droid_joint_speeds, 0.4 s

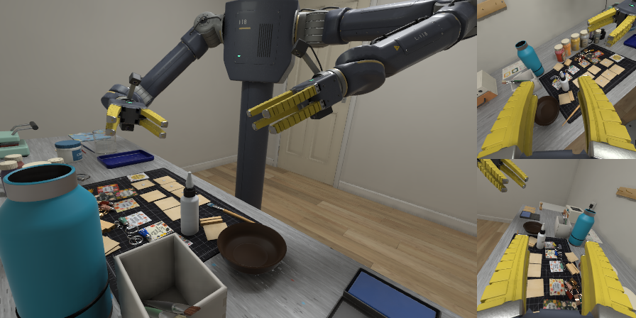R joints 28 37 -40 97 98 -26 132, 668 -113 187, 59 79 -16, 80 -58 14, 92. L joints 87 53 -114 103 136 -1 117, 671 178 236, 54 -72 -44, -83 -54 -13, 74. Camera 1108 275 301, -91 -28 -31, -32 95 6

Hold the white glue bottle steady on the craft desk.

[0.07, -0.38, -0.18, -0.39, -0.21, 0.09, 0.09, 0.28, 0.56, -0.86, -0.82, -0.42, 0.38, -0.12, 0.51, 0.51]
